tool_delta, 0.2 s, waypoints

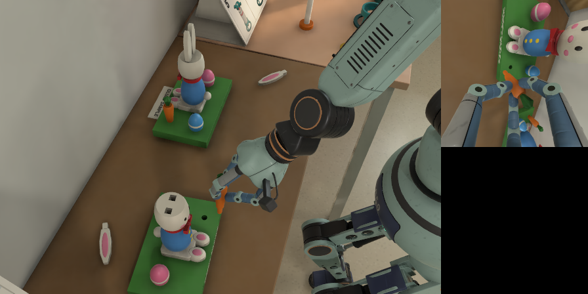R 6 709 445, -58 81 -3, -70 -48 52, 16, tips 0 -12 144, 17 7 146, -16 7 146. Base. Camera 807, 0 79 61, 100 0 0

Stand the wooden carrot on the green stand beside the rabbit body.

R519511511487492472485t500501500i488498495m513498494 B500500500
